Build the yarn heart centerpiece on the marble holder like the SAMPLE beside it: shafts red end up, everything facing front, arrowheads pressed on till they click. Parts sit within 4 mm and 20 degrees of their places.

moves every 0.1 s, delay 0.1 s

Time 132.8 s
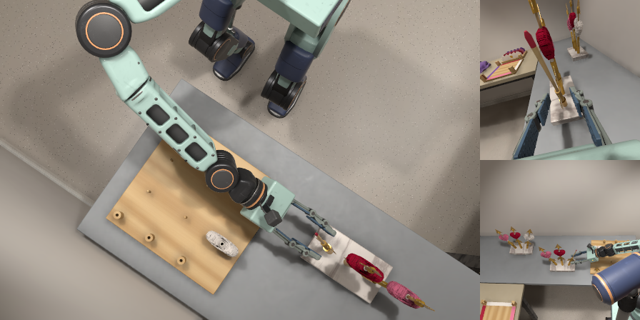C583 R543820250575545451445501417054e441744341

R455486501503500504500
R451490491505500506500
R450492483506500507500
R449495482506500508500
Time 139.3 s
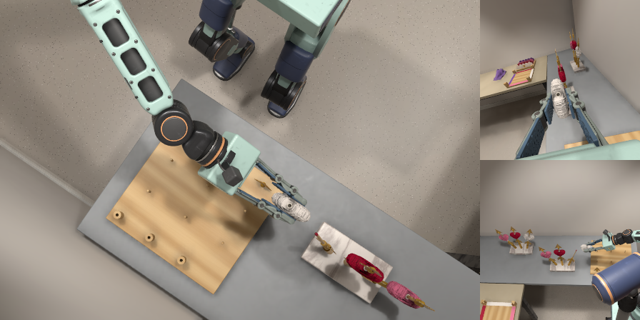C583 R526776264575545451445502417028e438702369

R518493481
R513497486
R507501492499500500500
R503504497
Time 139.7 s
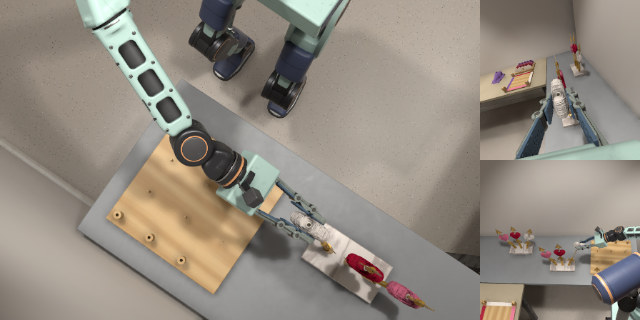C583 R533774256575545452445502416028e443700359

R501505499
R501505499
R501504499
R501504499
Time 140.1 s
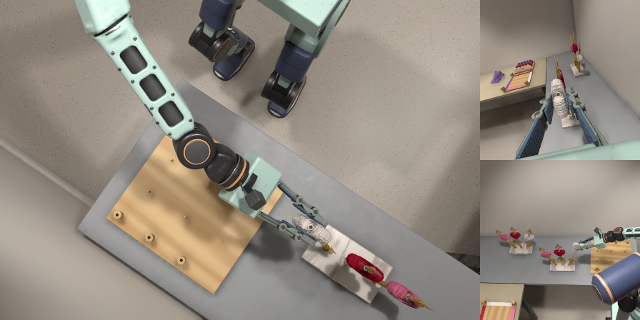C583 R534776256575545452445501416028e442702357

R501504500
R501503500
R500502500
hold
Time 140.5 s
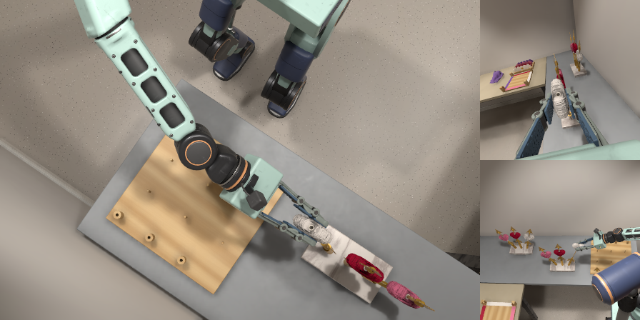C583 R535777256575545452445501416028e442703357

hold
hold
R503510498
R506521496
R509531493
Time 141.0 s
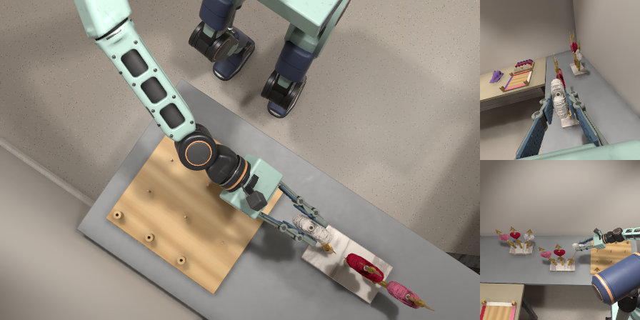C583 R535779255575545452445501416028e442704356

R510536493
R511537494
R510533494
R508527495
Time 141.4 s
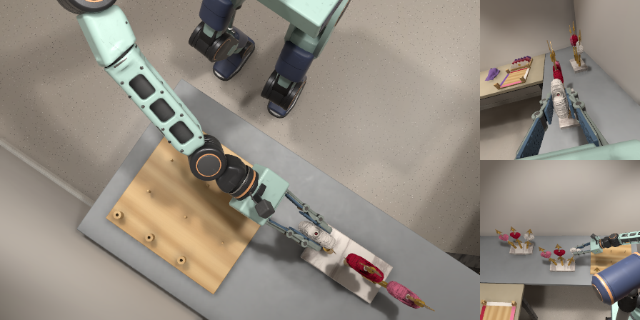C583 R539794253575545452446501416028e440718348

R506522496
R503515497
R503508499
R501503500
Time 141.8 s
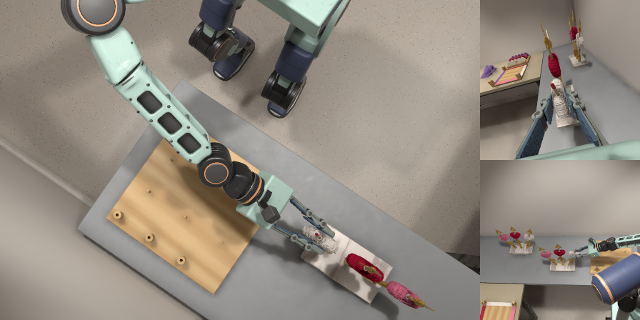C583 R542804251575545452446501416028e440727344

hold
hold
R501501499
R501501499501500500521
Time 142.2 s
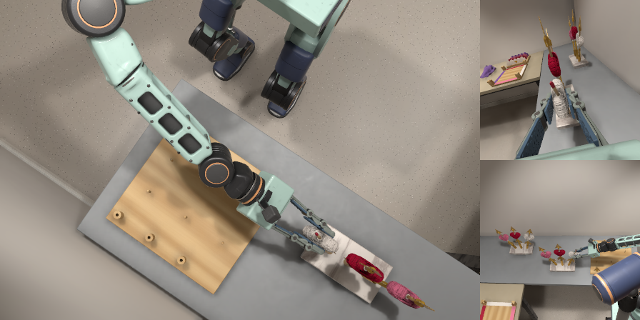C583 R542804251575545452445501416028e440728343

hold
R500500500500500500500
hold
hold
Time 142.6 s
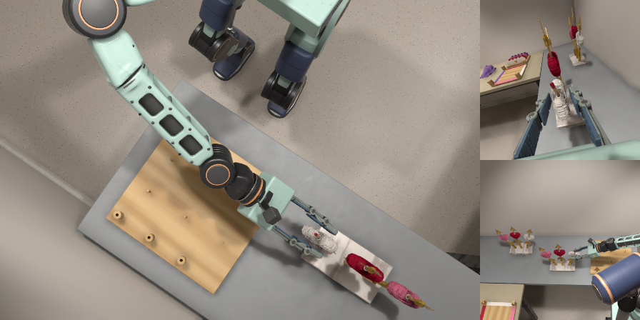C583 R543805251575545452445502416050e441728343

hold
R494496504500500500487
R486492509
R477487515
